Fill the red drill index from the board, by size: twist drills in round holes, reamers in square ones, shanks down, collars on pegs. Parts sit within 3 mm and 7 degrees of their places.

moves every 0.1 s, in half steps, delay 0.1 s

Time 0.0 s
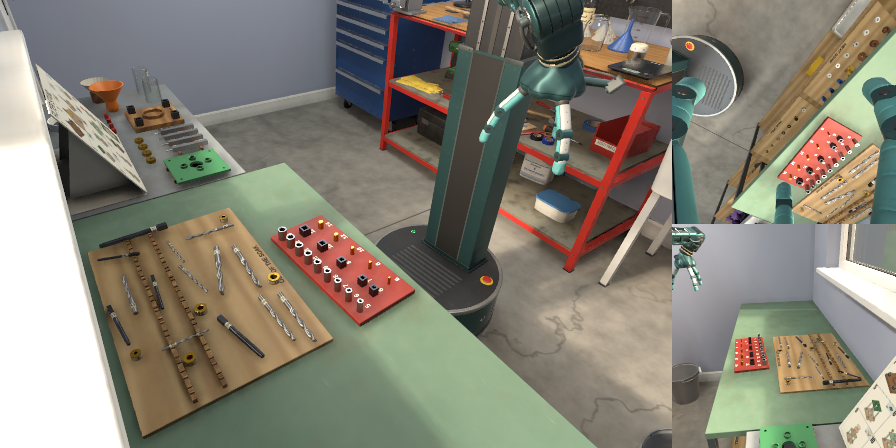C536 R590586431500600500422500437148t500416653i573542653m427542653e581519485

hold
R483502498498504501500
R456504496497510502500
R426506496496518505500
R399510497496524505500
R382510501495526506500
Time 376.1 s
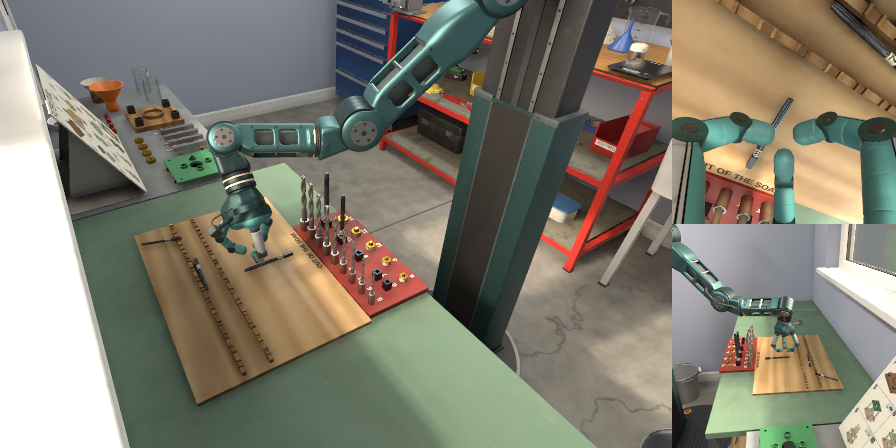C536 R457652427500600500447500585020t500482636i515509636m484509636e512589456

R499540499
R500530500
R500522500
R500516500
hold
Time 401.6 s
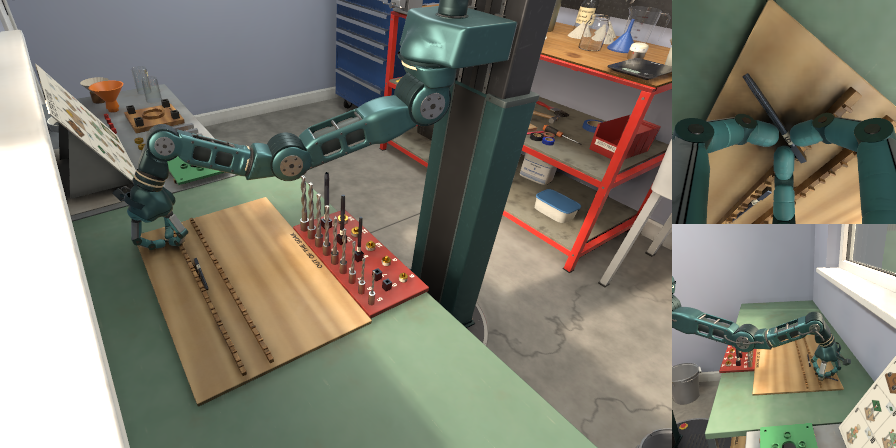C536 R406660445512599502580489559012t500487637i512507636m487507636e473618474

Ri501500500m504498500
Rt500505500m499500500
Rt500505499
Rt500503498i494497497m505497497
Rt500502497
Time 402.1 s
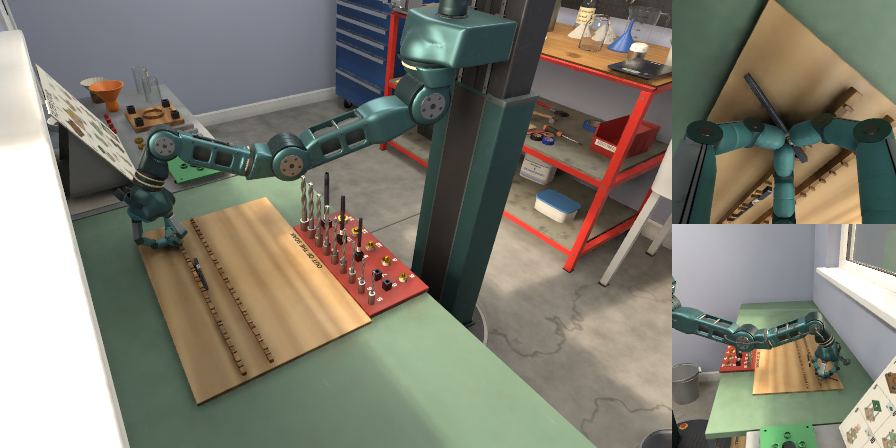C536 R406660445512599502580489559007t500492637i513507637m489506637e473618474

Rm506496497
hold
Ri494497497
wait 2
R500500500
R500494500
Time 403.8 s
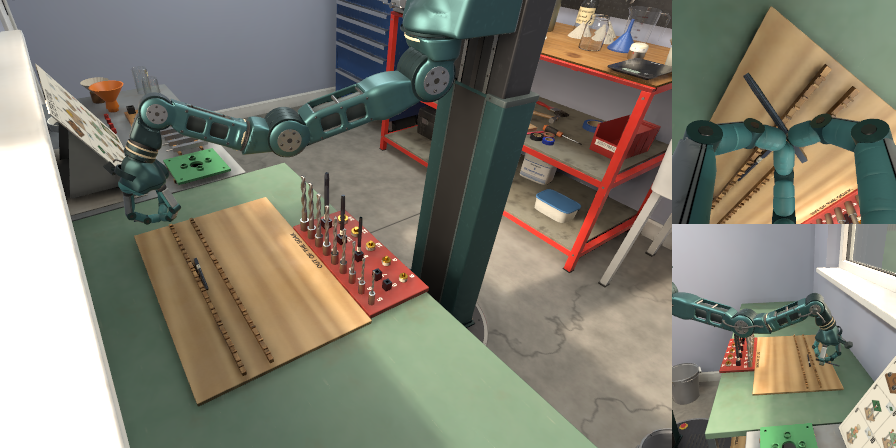C536 R406642445512599502580489559004t500493636i512507637m492504636e473603474

R501468498e502466501
R501464498e502462501
R500458500e500458500
R500458500e500460500
R502460501e500462500
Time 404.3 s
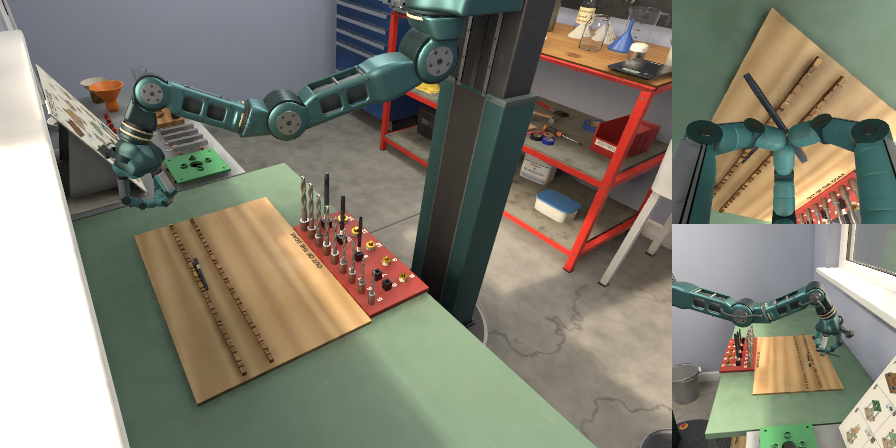C536 R406632445512599502580489559004t500493636i512507637m492504636e473593474

R500462500e500460500
R500460500e500458500
R500456500e500458500
R500458500e500460500
R500464500e500462500
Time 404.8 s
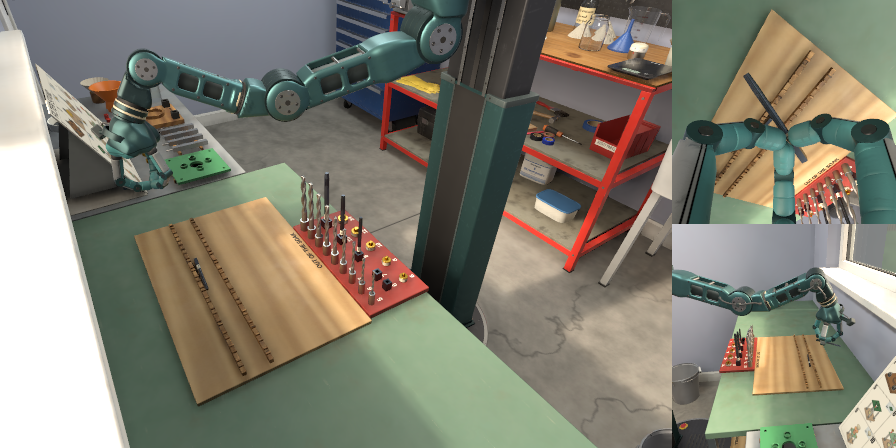C536 R406621445512599502580489559004t500493636i512507637m492504636e473582474

R500464500e500462500
R500462500e500462500
R500460500e500462500
R500462500e500464500
R500464500e500466500
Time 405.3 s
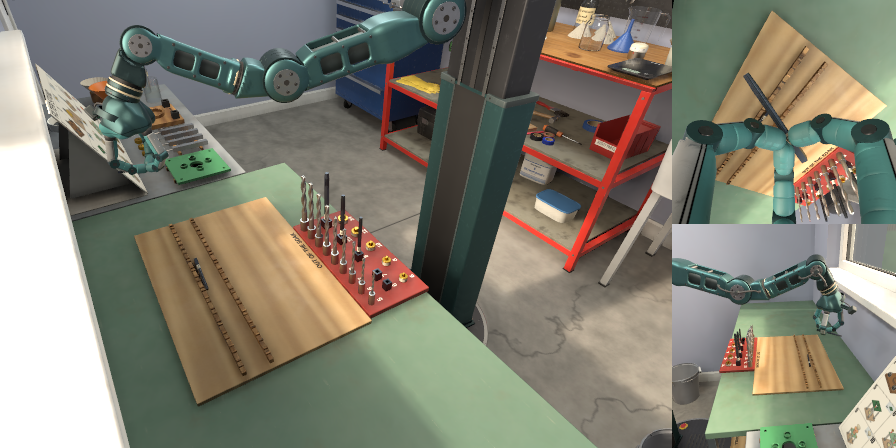C536 R406611445512599502580489559004t500493636i512507637m492504636e473572474

R500468500e502468501
R500466500e502466501
R500466500e502464501
R500470500e502464501
R502478501e502472501
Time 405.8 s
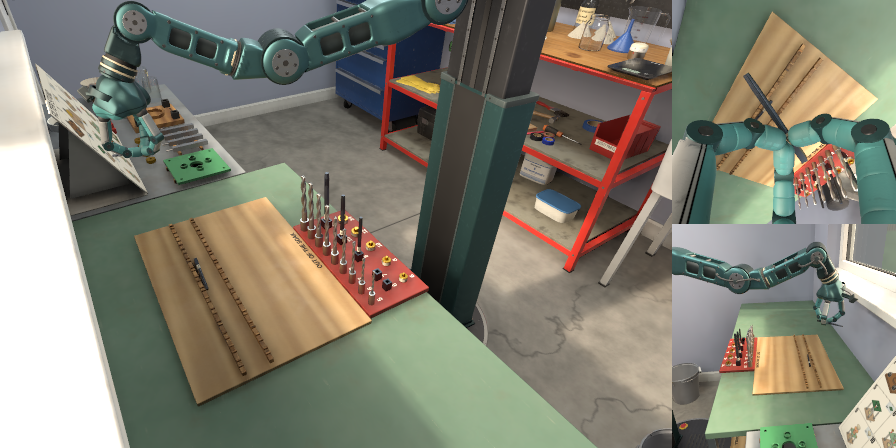C536 R406602445512599501580489559004t500493636i512507637m492504636e473562474

hold
hold
hold
R498496499
hold
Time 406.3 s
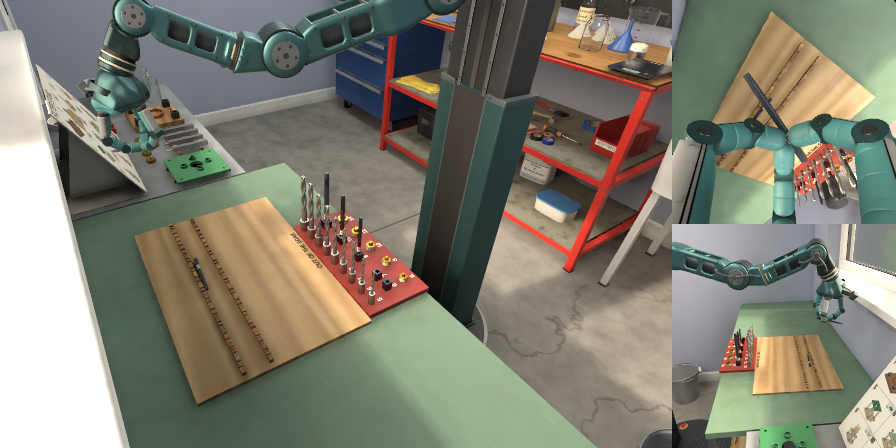C536 R406600445512599502580489559004t500493636i512507637m492504636e473559474

hold
R509508487500494500500
R523526467500486500500
R541546443500476500500
R558560423502468501500
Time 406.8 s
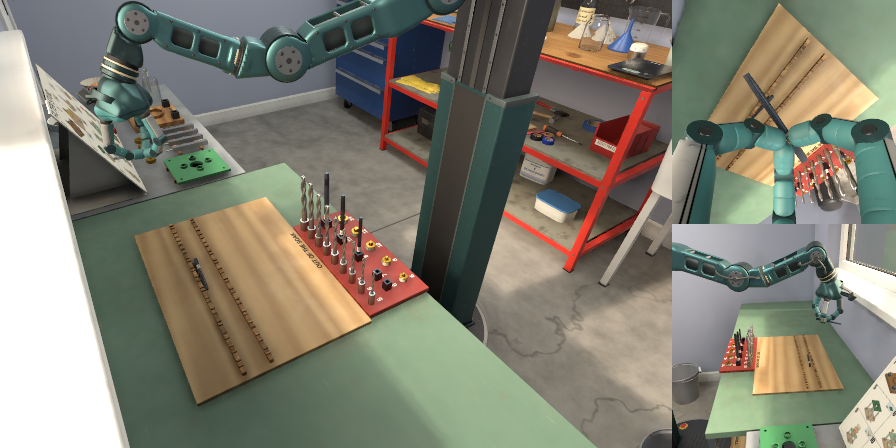C536 R409604441512599502576489564004t500493636i512507637m492504636e475561473

R575566414500462503500
R583570413499458502500
R590572417499458502500
R596572422497458503500
R602572427496456502500
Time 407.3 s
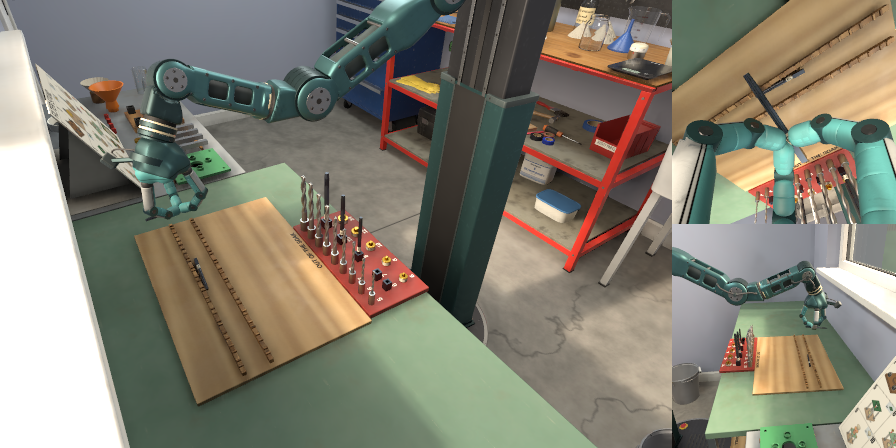C536 R430622418508599506548491587004t500492636i512507637m492504636e487577464

R609570433496456502500
R612566441496456502500
R617564448496456502500
R623564456495456503500
R624562464495458503500
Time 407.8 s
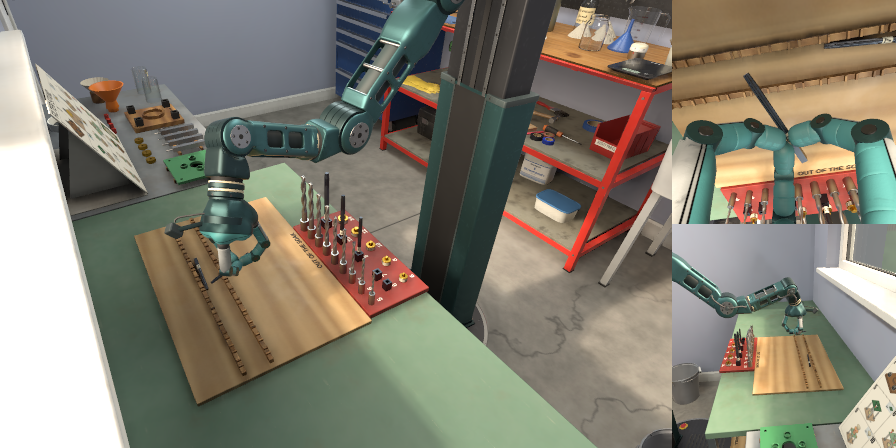C536 R460640402503600505509495599004t500492636i512507637m492504636e506593460

R621558473494458500500
R612550481494462500500
R589544489494470500500
R565536495494478500500
R538522499497486500500
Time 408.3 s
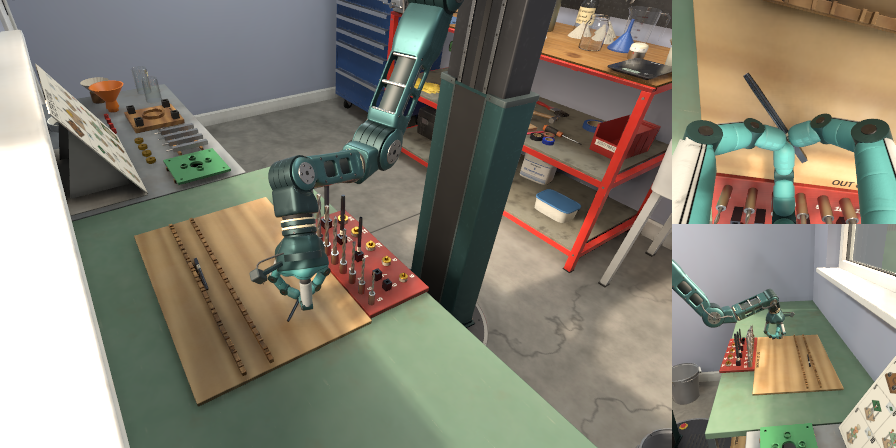C536 R488654397500600501476499597004t500492636i512507637m492504636e523605464

R517510499
hold
hold
R497500500
R497512500
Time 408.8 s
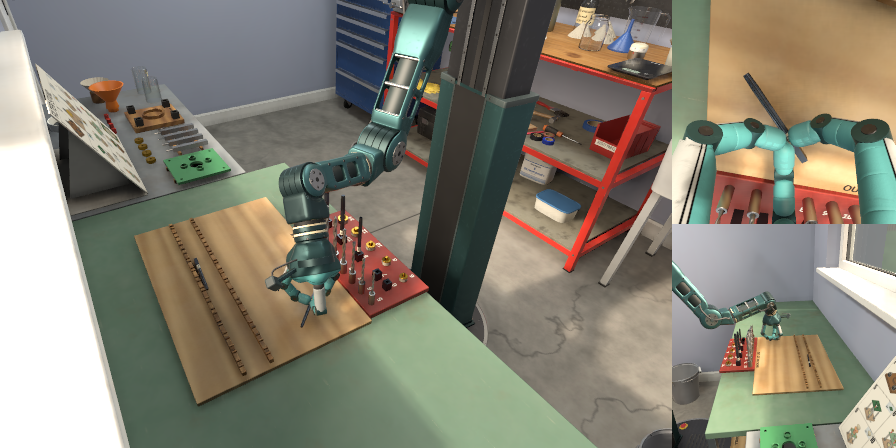C536 R492656396500600500472500596004t500492636i512507637m492504636e526607466

R499522502
R499524502
R499518502
R500510500
hold
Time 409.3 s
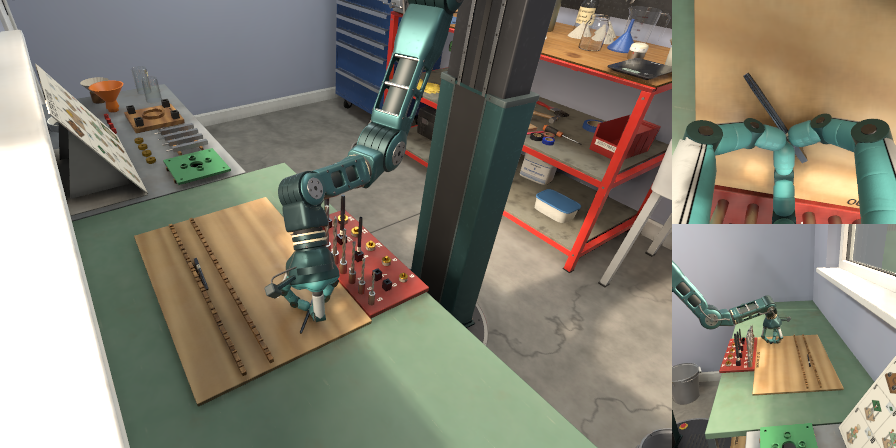C536 R491661396500600500472500596004t500492636i512507637m492504636e526607466

hold
hold
Rt500501499i495497497m503498498
Rt500497500i498499498m499501499
Rt500493500i501501499m495503500
Rt500492501i502501500m494504501
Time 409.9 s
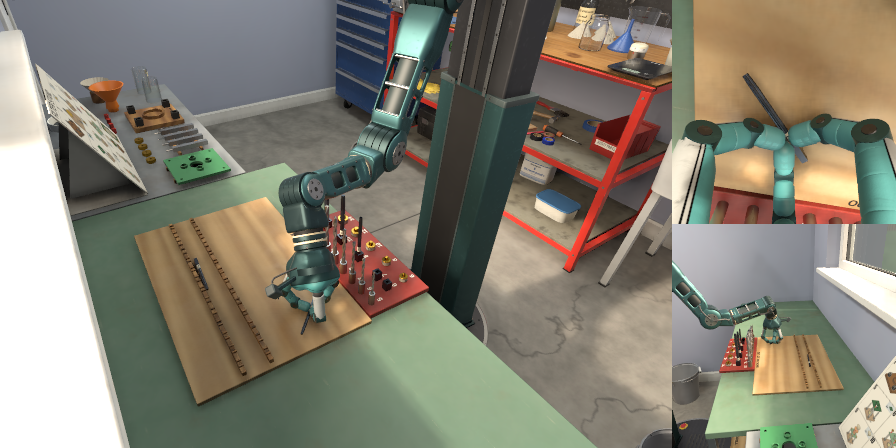C536 R491661396500600500472500596005t500491636i512507637m492505635e526607466

Rt500493500i503501500m494503501
Rt500497501m497502501
Rt500499500
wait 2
R498472496
R497444492
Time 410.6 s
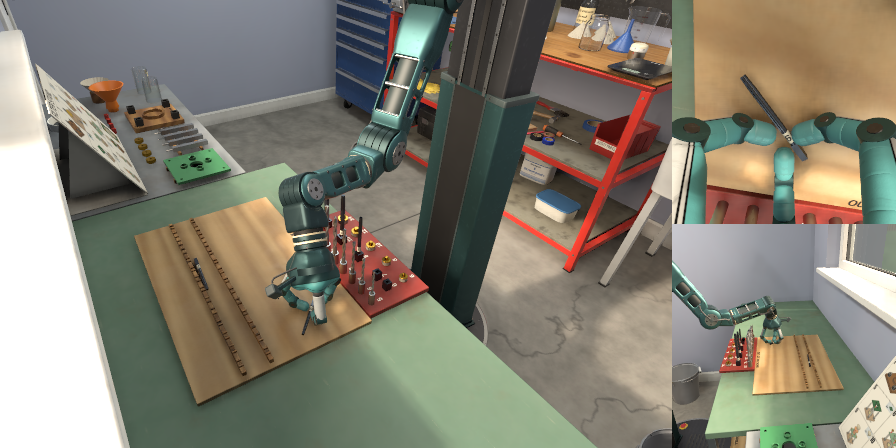C536 R491661396500600500472500596017t500483636i514508636m486508636e526607466

R493426475
R488426458
R488454453
R491490461
R497504479
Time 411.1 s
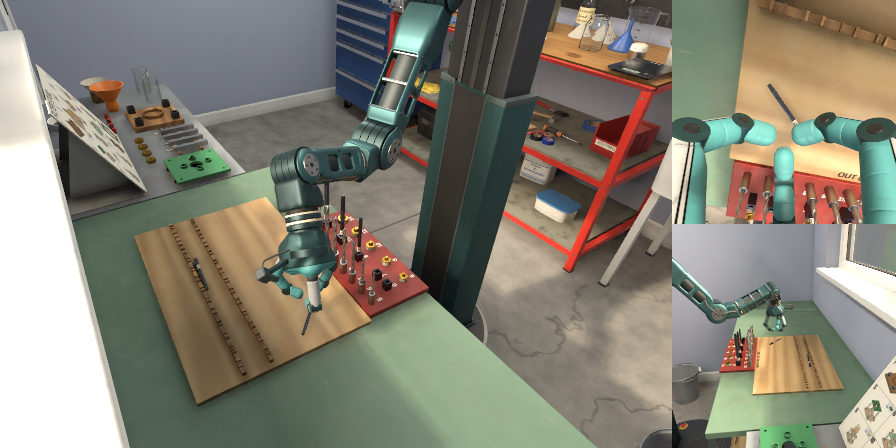C536 R489646389500600500472500596017t500483636i514508636m486508636e522602458

hold
R500500500
hold
R500504500
R500524500500498500500
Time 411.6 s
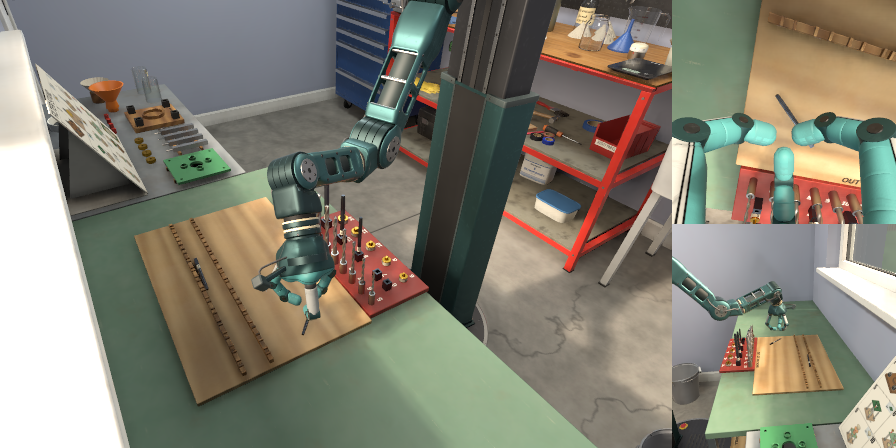C536 R489646386500600500472500596017t500483636i514508636m486508636e521600456

R502544501500496500500
R502550501498494499500
R502546501
R500538500
R500532500
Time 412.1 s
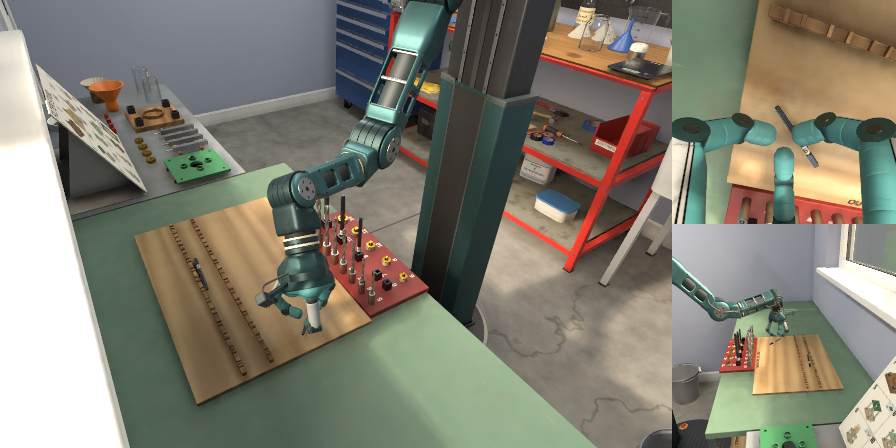C536 R489656386500600500469500595017t500483636i514508636m486508636e521601457

R500522500
R502516501
R500508500
hold
hold
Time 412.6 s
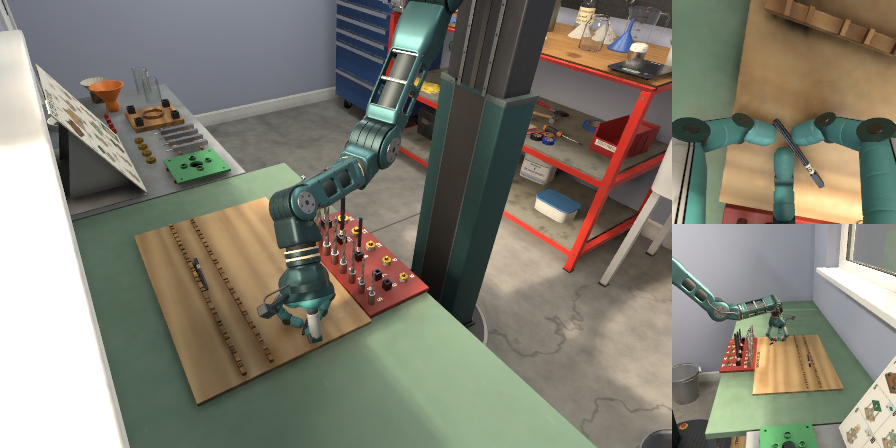C536 R489661386500600499469501595017t500483636i514508636m486508636e521601457

Rt500505500i496498500m504498500
hold
Rt500505500i496498500m504498500
Rt500504500i496498500m504498500
Rt500504500i498499500m504498500
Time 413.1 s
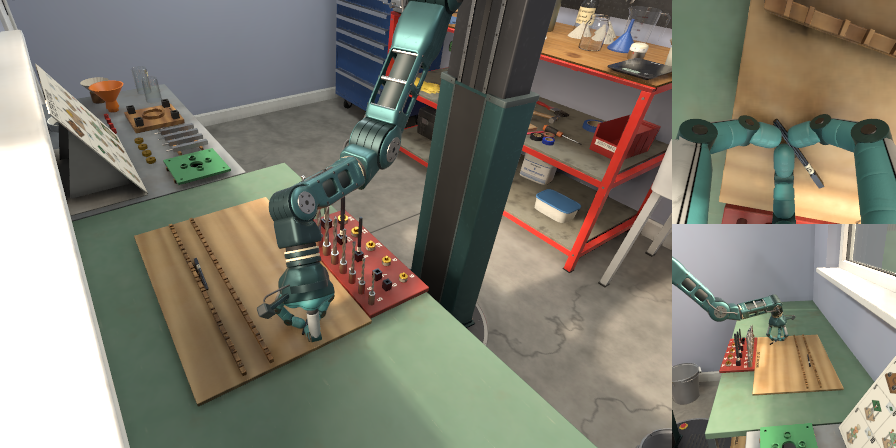C536 R489661386500600499469501595008t500489636i511506636m489506636e521601457

Rt500505500i501500500m504498500
Rt500505500m505497500
Rt500505500
Rt500503497i494497496m504498496
hold
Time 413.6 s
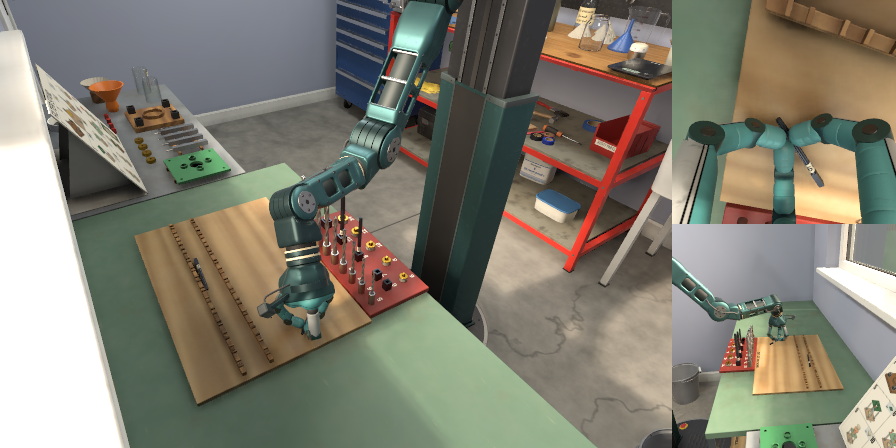C536 R489661386500600499469501595004t500493638i512507637m492504638e521601457

Rt500504496i492495496m506496495
Rt500505497
Rt500505497i491495496m507496496
Rt500506496i490495494m508495494
Ri490494494
R500486500t500507495i489494493m509495493
R500456500
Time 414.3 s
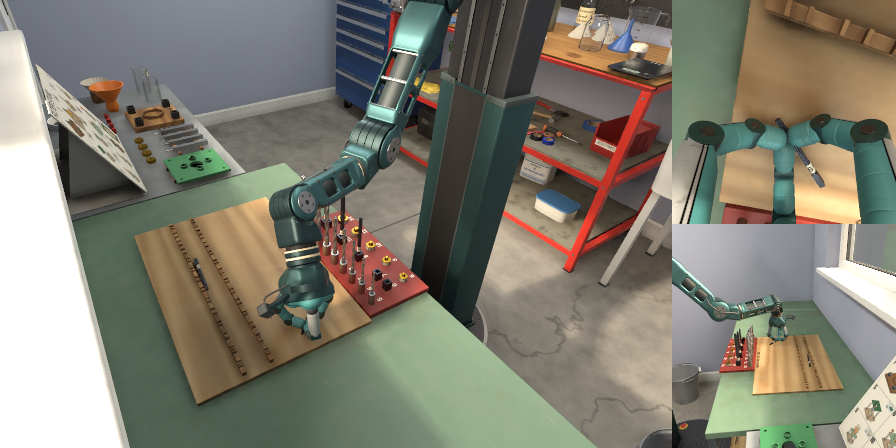C536 R489661386500600499469501595003t500493637i511507637m493504637e521601457

R490444496500490516500t500508494i488493492m510494492
R474458496502470541500i487493491m511494491
R463476491505450565500t500508493m512493490
R458482485506438579500t500509493i486492490
R461474477509434584500
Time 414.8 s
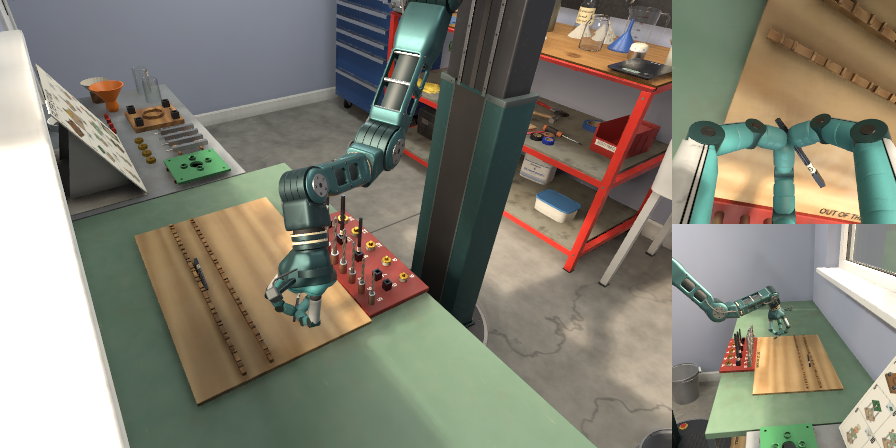C536 R483652385474597498452489587002t500493637i511507637m493504637e525602457

R470464474512432584500
R483452467516430583500i485491489m513493489
R497442463520430584500t500510492
R513436461523430583500m513492488
R528436458526430583500
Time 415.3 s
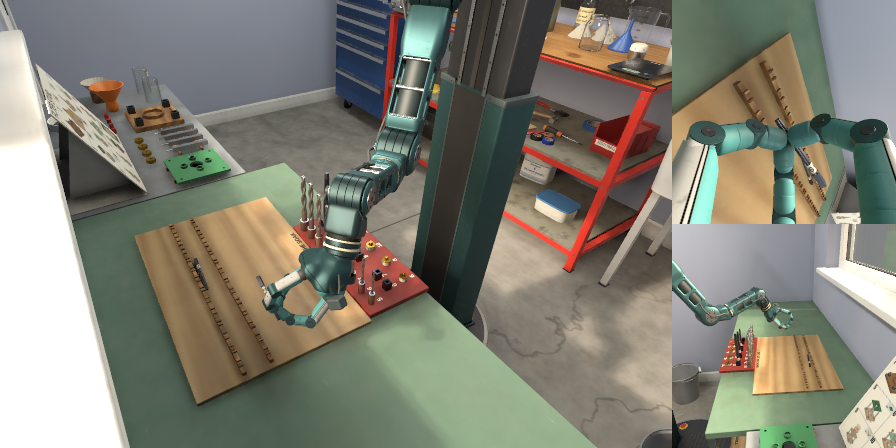C536 R475640377422555471438435544002t500494637i511507637m493504637e535607461

R542438460530432581500
R557440462533434581500
R568444467536436581500
R579452473540440582500
R586462480543442585500
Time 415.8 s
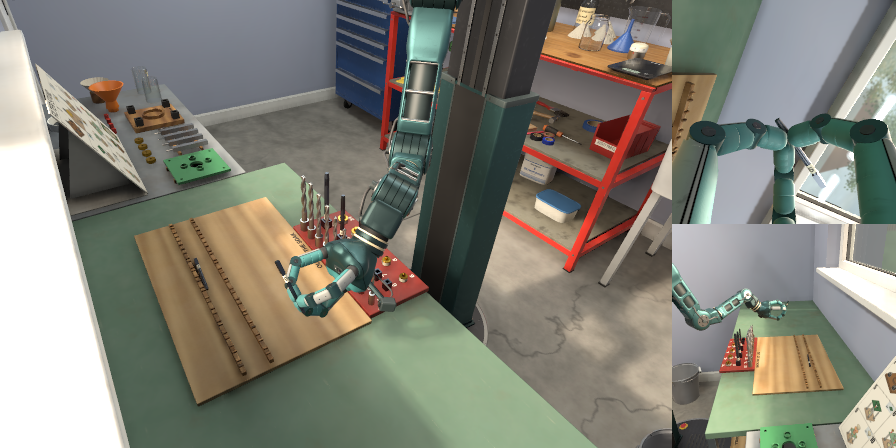C536 R488622366429510430492400494002t500494637i511507637m493504637e543612468

R590470485545446586500
R587480494546450585500
R587490504549454584500
R579500513552458587500
R571508522555462590500
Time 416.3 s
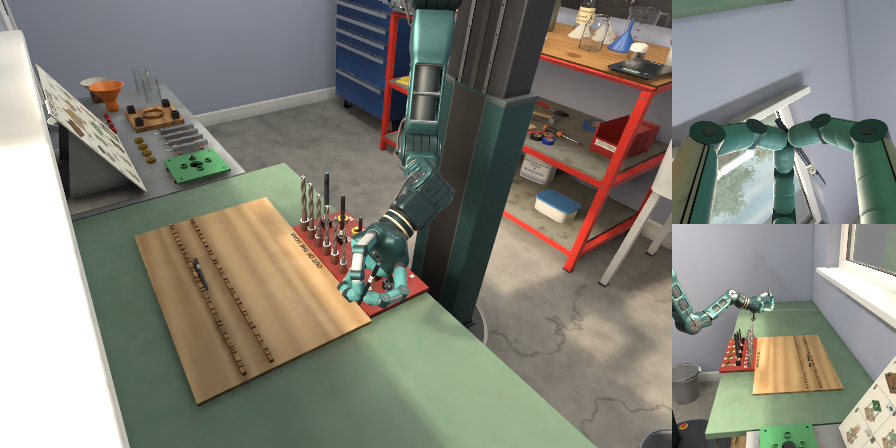C536 R512615362468504406571435473002t500494637i511507637m493504637e549615476

R558514531556470588500t500511491i483490487m515491487
R545518539556476588500t500512489i481489485m516491484
R533520544556480591500t500513488i480488483m518490482
R521518552558486592500
R508514558558492592500
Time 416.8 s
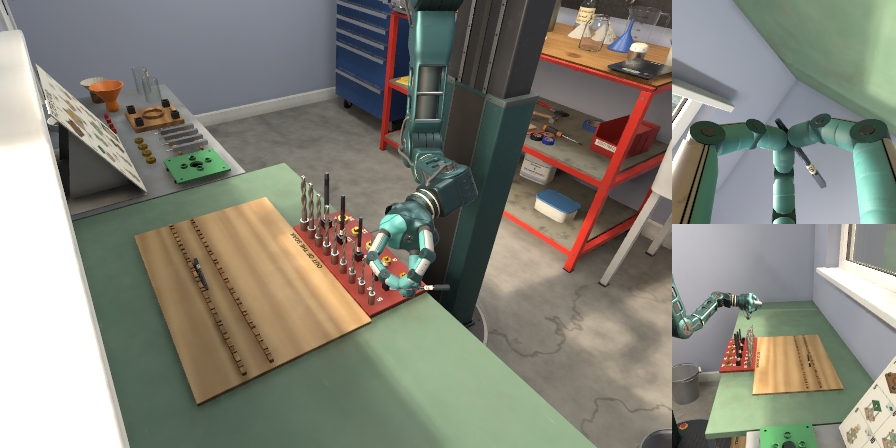C536 R527619371478534409596522485002t500494637i511507637m494504637e552617486

R499508562558498592500
R493502566556504594500
R491498569554510594500
R492496570551514594500
R497500574548518597500
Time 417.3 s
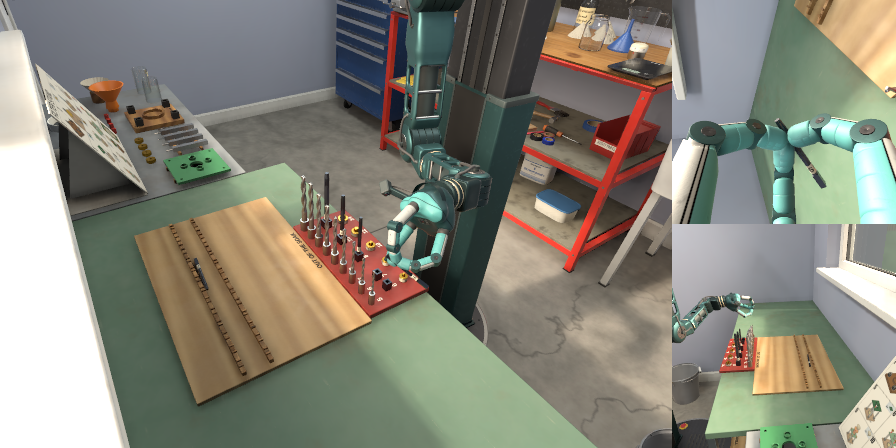C536 R526621389441544432545588517002t500494637i511507637m494504637e552618495

R504520569538518591500
R513548561525514578500
R515564547514506557500
R511562530505498531500
R505544515501494511500
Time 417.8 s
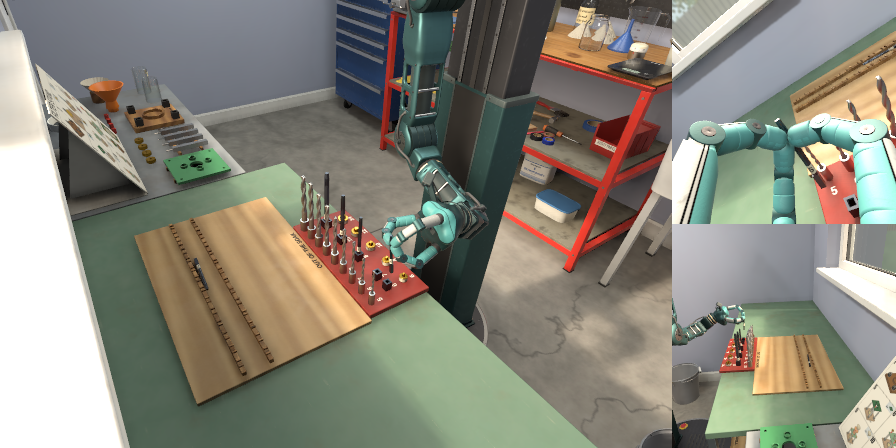C536 R527628406413505450480588543001t500494637i511507637m494504637e551618500

R500520506
R499504502498500499500t500510492i484490488m514492488
Ri484491489m513493488
hold
R500502500500502500500
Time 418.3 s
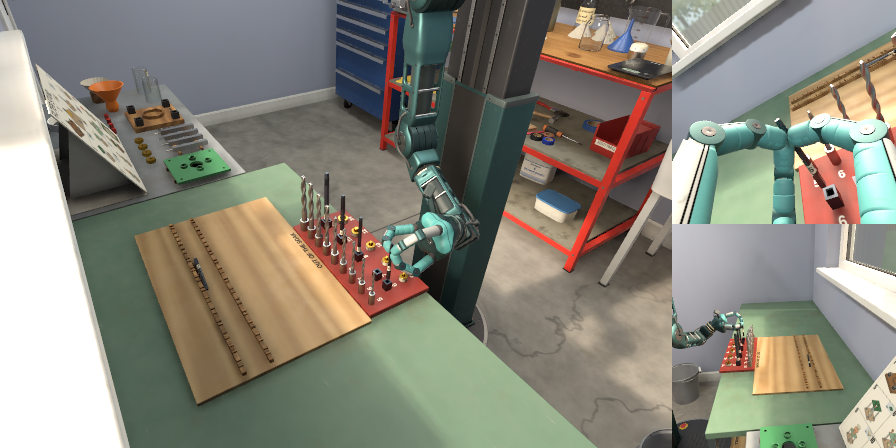C536 R528634408415500448474587542002t500494637i511507637m494504637e551618500

R502508504499506502500
R502510507496508502500
R500510503
R500510500
R500510500
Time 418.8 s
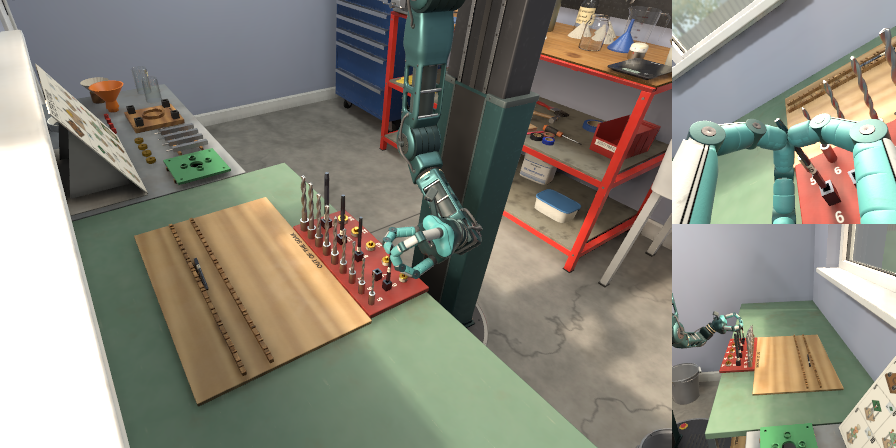C536 R528636409413498451475587542002t500494637i511507637m494504637e552618497

R500508500
R500504500
R500502500t500511491i483490487m515492487
Rt500512490i481489485m516491485
Rt500511491i483490487m515492487
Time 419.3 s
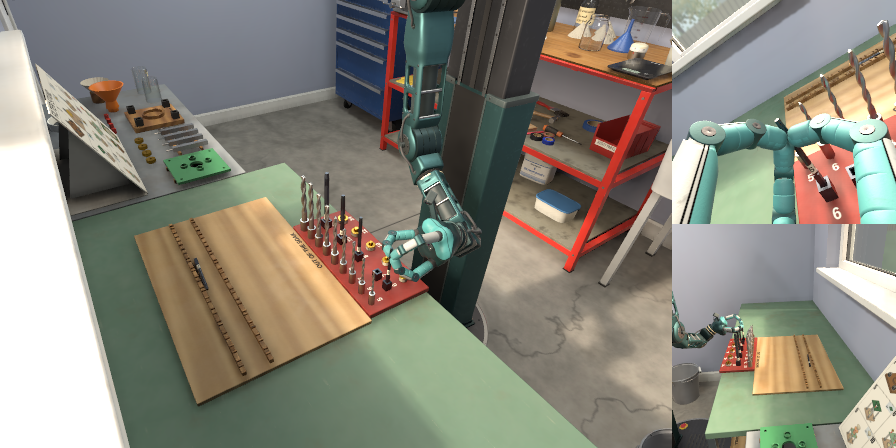C536 R528637409413498452475587542001t500494637i511507637m494504637e552618496

R500504500t500513489i480489484m517490484
R500510500t500513488i480488483m518490482
R500516500t500512490i481489485m516491485
R500516500t500509492i484491489m513493488
R500514500
R500510500
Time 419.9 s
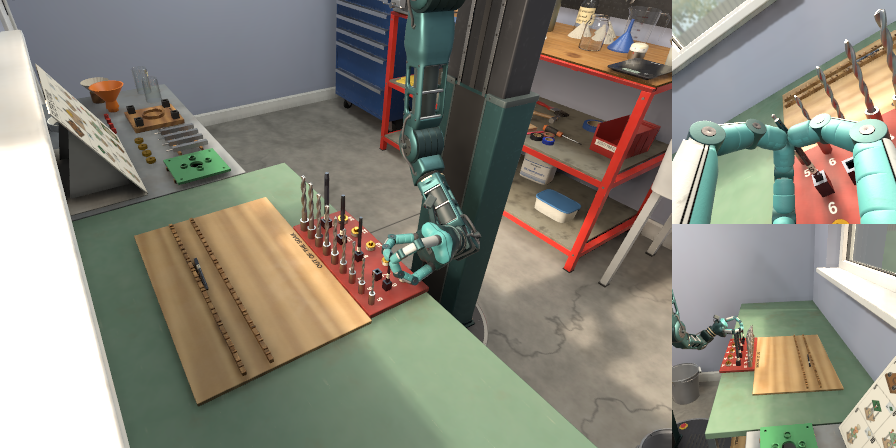C536 R528640409413498451475587542001t500494637i511507637m494504637e553618494

hold
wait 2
Rt500508493i486492490m511494490
Rt500501496i492496494m504498494
Rt500493499i500500498m495503498
Rt500490501i503502500m492504500
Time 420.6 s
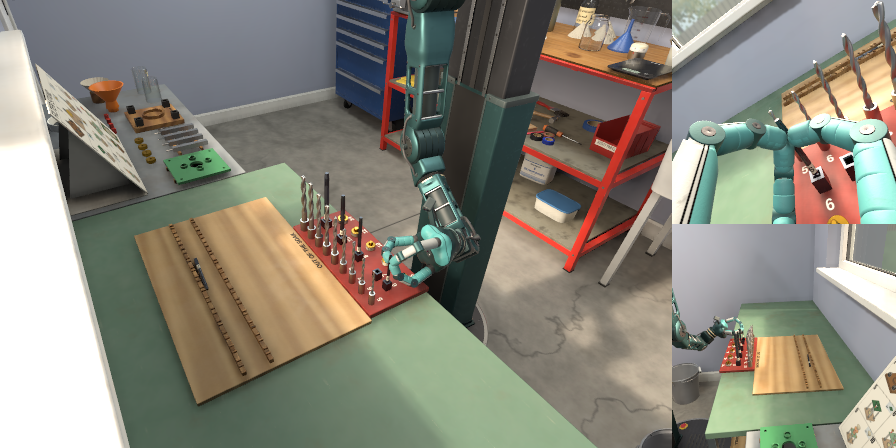C536 R528641409413498452475587542002t500493637i511507637m494504637e554618493

Rt500490501m492505501
Rt500495501
Rm498501501
Rt500501500
hold
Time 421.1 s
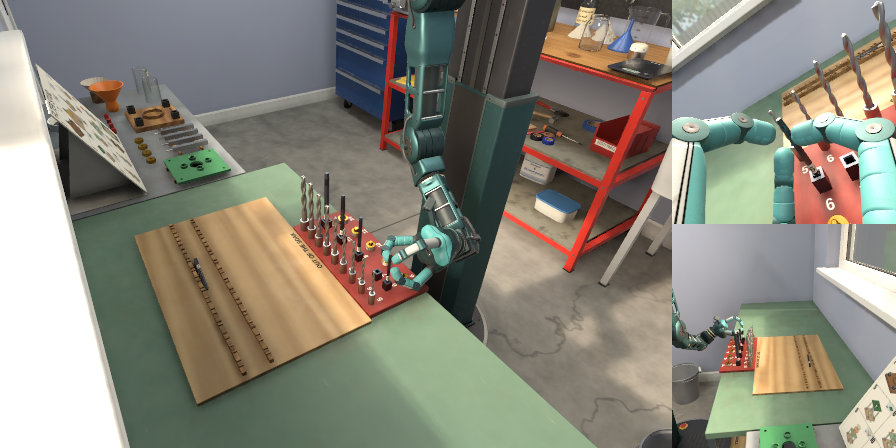C536 R528641409413498452475587542017t500483637i514508636m485508637e554618493

hold
R526492509
R554480520499500502500
R576462537500500500500
R576448544
R526448519
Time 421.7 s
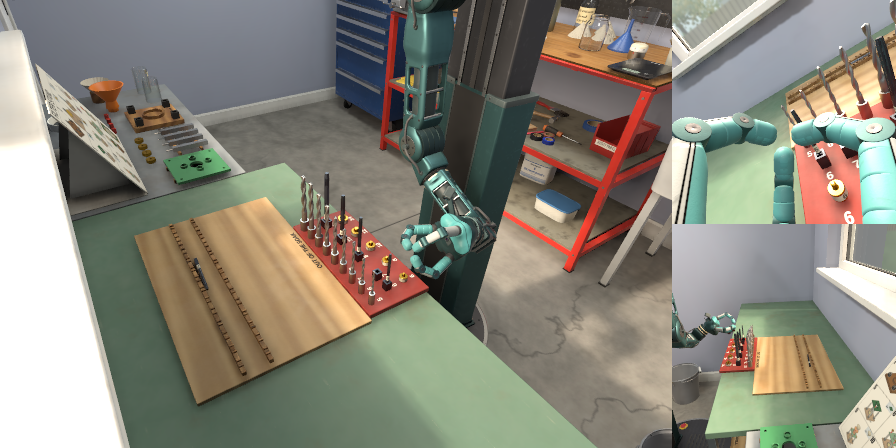C536 R540636415413498451475587542017t500484637i514508636m485508637e554618495

R471456488
R450488478
R462522483
R479524490
hold
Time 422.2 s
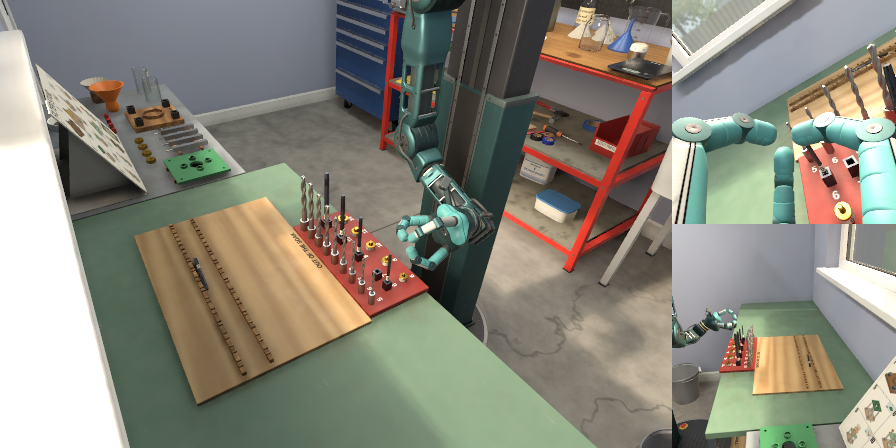C536 R535632413412498452475587542017t500484637i514508636m486508637e551618499

hold
hold
Rt500497500i502501500m498501500
Rt500492500i507504500m493504500
Rt500487500i512507500m489507499
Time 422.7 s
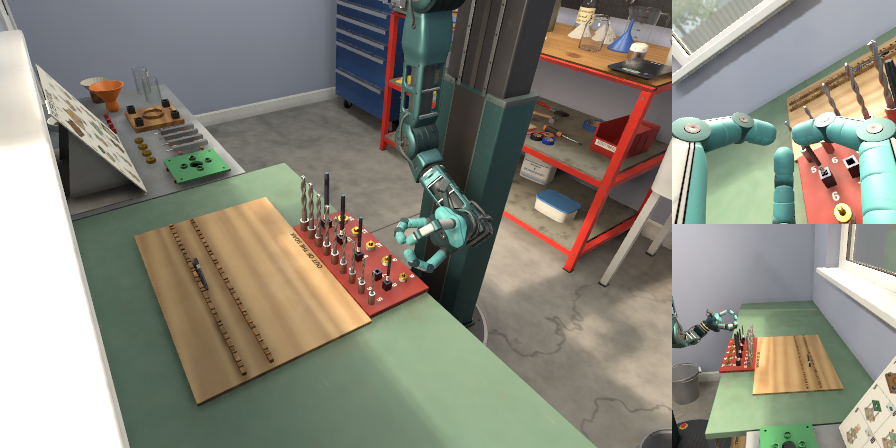C536 R534632413413498452475587542019t500482637i515509636m485509637e551618499

Rt500484503i515509504m485508504
Rt500485509i516509512m484509512
Rt500482515i513508514m487508514
Rt500482512i512507509m488507509
Rt500481506i516509505m484509505
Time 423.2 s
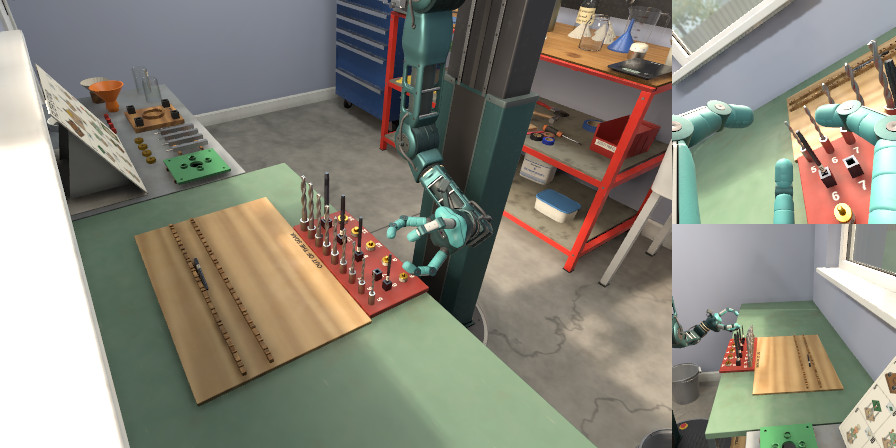C536 R534632413413498452475587542068t500458649i536521649m464521649e551618499

Rt500483502i518510503m482510503
Rt500482500i519511502m481511502
Rt500482499i517510500m483510500
Rt500481500i516509500m484509500
Rt500486500i514508499m486508499
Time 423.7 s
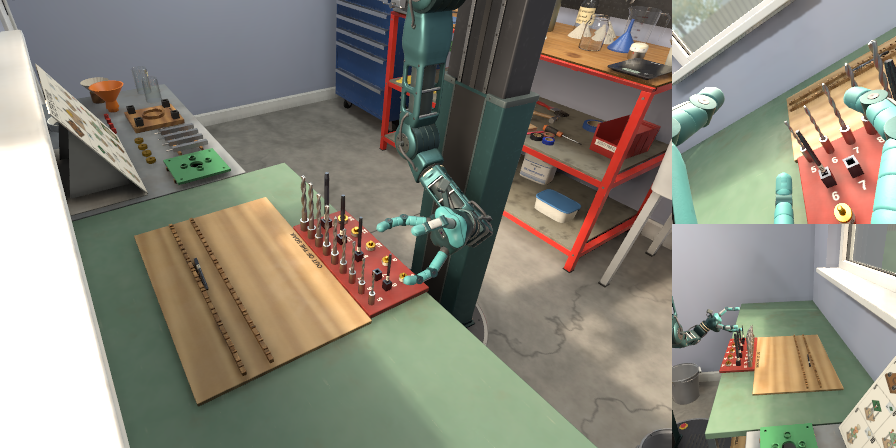C536 R534632413413498452475587542125t500429653i561535653m439535653e551618499

Ri509505500
R500484497t500495500
R498458493501502498500t500496499
R488430490504508493500t500498499
R471406485503516487500
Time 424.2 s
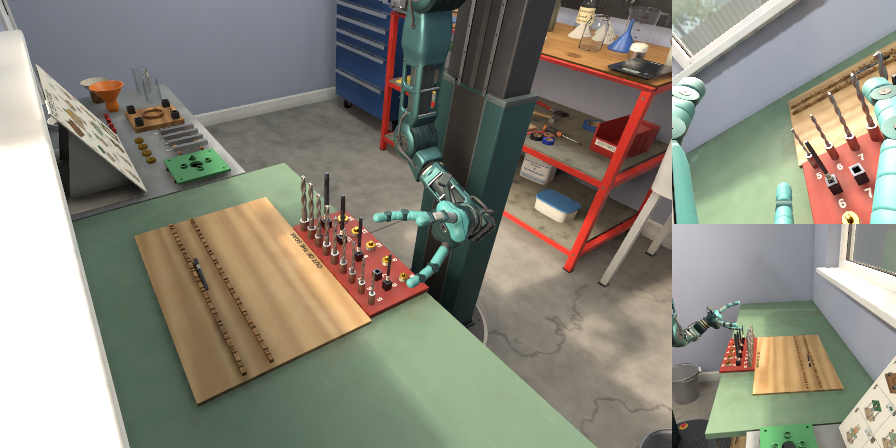C536 R534627412412500453477587543148t500415652i573542653m428542652e551618500

R442408482503528479500
R408432478503538466500t500500501
R383470476503546457500
R375510476501550453500
R374536481499550449500
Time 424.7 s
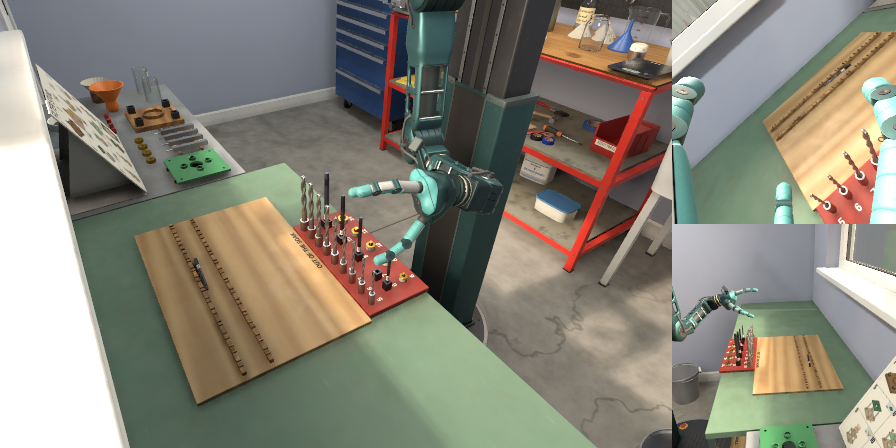C536 R512611407405528483517587547148t500415653i573542653m428542652e553617492

R373546488498550448500
R372550495495550448500
R371550502490548447500
R369548514488548447500
R370546525485548447500
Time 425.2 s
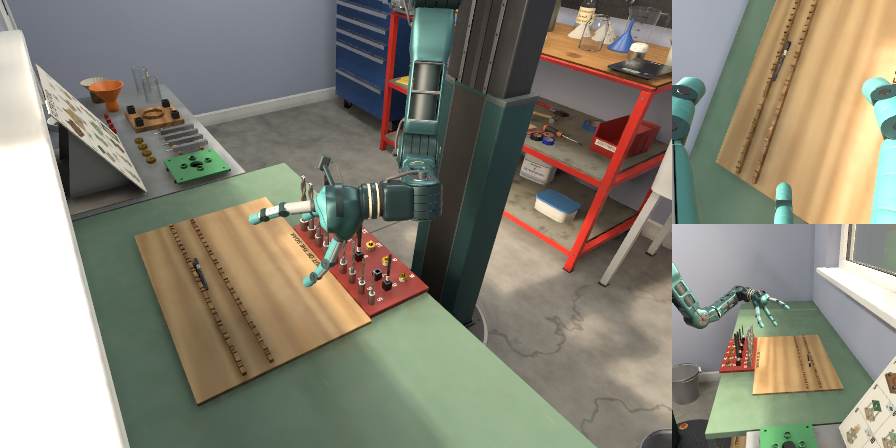C536 R479624406430569518571566523148t500416653i573542653m428542652e546611465

R374544539481550449500
R376540552476554448500
R385534562475554452500
R400524567474552457500
R422520562478542465500
